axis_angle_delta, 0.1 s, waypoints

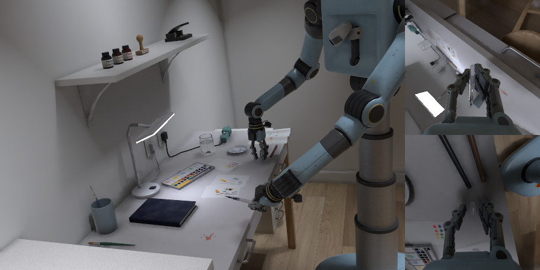R 235 -460 18, -1 0 -100, -41 91 1, 29. L 516 -34 69, 8 -78 -62, 51 56 -65, 8. Camera 1112 1073 781, -35 -88 -33, -90 41 -15

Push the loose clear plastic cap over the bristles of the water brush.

right position: 0.0 0.0 -0.4; rotation: -0.98 0.05 -0.17 0.1
left position: 0.1 0.1 0.0; rotation: 0.87 -0.39 -0.29 0.1; gripper: 0.0
